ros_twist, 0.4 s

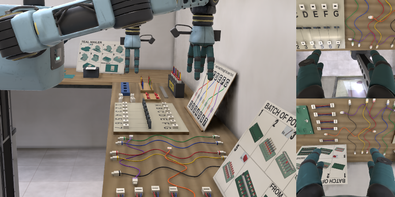R 541 -68 348, 0 0 -100, 0 100 0, 112, tips 19 -66 131, 19 66 131, -19 66 131, -19 -66 131. L 346 342 294, 0 0 -100, 0 -100 0, 112, tips 19 66 131, 19 -66 131, -19 -66 131, -19 66 131. Base. Camera 333 -1070 509, 6 97 -24, 100 -5 3

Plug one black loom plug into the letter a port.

right_twist: {linear: {x: 0.000, y: 0.001, z: 0.001}, angular: {x: 0.00, y: 0.00, z: 0.00}}
right_gripper: {position: 0.112}
right_thumb: {thumb_x: 0.000, thumb_y: 0.000, thumb_z: 0.000}
right_index: {index_x: 0.000, index_y: 0.000, index_z: 0.000}
right_middle: {middle_x: 0.000, middle_y: 0.000, middle_z: 0.000}
right_ring: {ring_x: 0.000, ring_y: 0.000, ring_z: 0.000}
left_twist: {linear: {x: 0.000, y: 0.000, z: 0.000}, angular: {x: 0.00, y: 0.00, z: 0.00}}
left_gripper: {position: 0.112}
left_thumb: {thumb_x: 0.000, thumb_y: 0.000, thumb_z: 0.000}
left_index: {index_x: 0.000, index_y: 0.000, index_z: 0.000}
left_middle: {middle_x: 0.000, middle_y: 0.000, middle_z: 0.000}
left_ring: {ring_x: 0.000, ring_y: 0.000, ring_z: 0.000}
cmd_vel: {linear: {x: -0.041, y: -0.055}, angular: {z: -0.292}}
